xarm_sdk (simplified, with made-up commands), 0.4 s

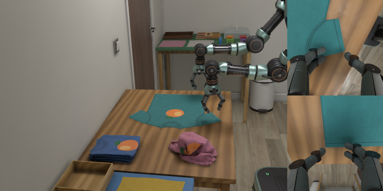R 588 -167 74, 0 0 -100, 100 -6 -1, 44, tips 0 -31 145, 12 30 147, -12 30 147. L 528 155 73, -5 -4 -100, -98 -18 6, 43, tips 0 31 146, 12 -30 147, -12 -30 147. Base. Camera 640 1779 861, 15 -91 -39, -99 -13 -7
right.set_servo_cartesian([588.2, -166.8, 74.2, -179.7, 0.0, 86.5])
right.set_gripper_position(296)
right.move_thumb(0.0, -31.4, 145.5)
right.move_index(11.5, 29.6, 146.7)
right.move_middle(-11.5, 29.6, 146.7)
left.set_servo_cartesian([527.9, 154.5, 73.4, 176.6, -1.8, -79.6])
left.set_gripper_position(293)
left.move_thumb(0.0, 30.8, 145.9)
left.move_index(11.5, -29.8, 146.8)
left.move_middle(-11.5, -29.8, 146.8)
base.move(0.0, 0.0, 0.0)

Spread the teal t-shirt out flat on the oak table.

right.set_servo_cartesian([588.0, -163.7, 40.1, -180.1, -0.3, 86.2])
right.set_gripper_position(300)
right.move_thumb(0.0, -30.6, 145.5)
right.move_index(11.5, 30.0, 146.9)
right.move_middle(-11.5, 30.0, 146.9)
left.set_servo_cartesian([528.0, 151.3, 38.7, 176.6, -1.7, -79.8])
left.move_thumb(0.0, 30.7, 145.9)
left.move_index(11.5, -29.9, 147.0)
left.move_middle(-11.5, -29.9, 147.0)
base.move(-0.1, -0.1, 0.0)
